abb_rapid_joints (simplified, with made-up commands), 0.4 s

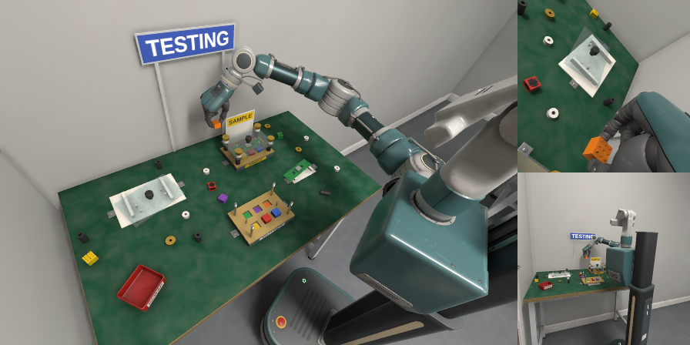R joints 94 31 -78 66 103 -74 -43, 665 -77 952, 11 -10 -99, 25 97 -7, 10, tips 15 30 124, 15 64 125, 7 45 62, -10 43 56, -22 42 51. Torso joints 555. Base. Camera 209 410 1460, 31 -59 -75, -81 -58 12
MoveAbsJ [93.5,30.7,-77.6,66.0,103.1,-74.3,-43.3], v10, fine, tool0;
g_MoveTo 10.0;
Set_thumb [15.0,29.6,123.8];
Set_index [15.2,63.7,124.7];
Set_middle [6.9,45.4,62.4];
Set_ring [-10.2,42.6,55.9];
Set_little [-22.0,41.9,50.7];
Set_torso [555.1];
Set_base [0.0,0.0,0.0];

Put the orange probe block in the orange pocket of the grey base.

MoveAbsJ [93.9,37.3,-79.6,90.5,100.8,-69.8,-26.3], v300, fine, tool0;
g_MoveTo 0.0;
Set_thumb [16.1,43.7,120.0];
Set_index [17.1,51.1,120.6];
Set_middle [6.9,45.0,62.8];
Set_ring [-10.6,42.1,56.5];
Set_little [-21.6,41.9,50.7];
Set_base [0.0,0.1,0.0];
